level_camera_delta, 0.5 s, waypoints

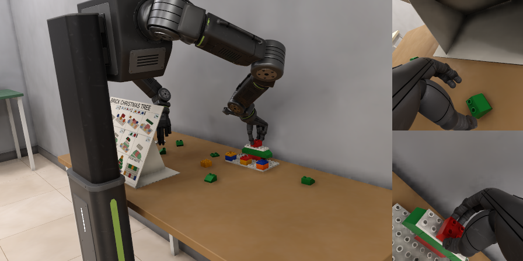R 201 425 1400, 1 100 1, 74 -1 67, 26, tips 12 18 104, 19 56 105, 5 56 105, -8 35 47, -18 35 43. L -187 445 1581, 0 100 0, -6 0 100, 56, tips 12 -5 104, 20 -74 105, 6 -74 106, -9 -34 56, -18 -33 50. Base. Camera 506, -2 25 97, 100 8 0

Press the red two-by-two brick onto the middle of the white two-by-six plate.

R500511500500500500485t504534487i498483494m500484493r500501500l500500501 L500500500500500500499t500500500i500500500m500501500r500500500l500500500 B500500500
